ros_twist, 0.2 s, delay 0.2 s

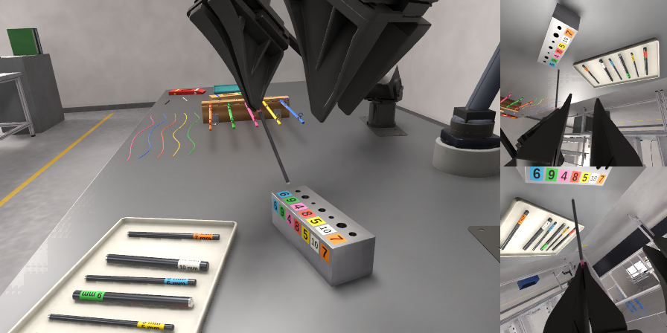R 348 212 969, 14 77 -62, -79 46 40, 2. L 279 338 988, 42 -39 -82, 70 71 2, 30. Camera 325 600 1039, 8 -93 -36, -100 -6 -5

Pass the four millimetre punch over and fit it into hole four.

right_twist: {linear: {x: -0.082, y: 0.022, z: -0.014}, angular: {x: -0.30, y: -0.50, z: 0.07}}
right_gripper: {position: 0.000}
left_twist: {linear: {x: -0.025, y: 0.031, z: 0.013}, angular: {x: 0.10, y: 0.03, z: -0.03}}
left_gripper: {position: 0.030}
